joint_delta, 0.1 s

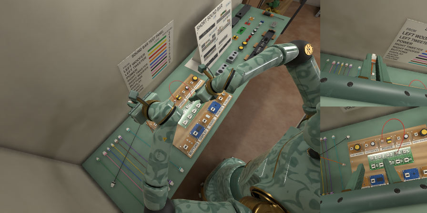R joints 141 6 -98 87 125 -93 99, 556 54 299, 49 9 -87, 18 -98 0, 44. L joints 116 49 -66 99 87 -107 -95, 669 307 383, 83 15 -53, 17 -98 0, 11. Torso joints 193. Base. Camera 357 392 869, 40 -28 -87, -66 -75 -6

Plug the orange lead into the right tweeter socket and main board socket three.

R499501500502498502500500 L514506501517525476518489 B500500500
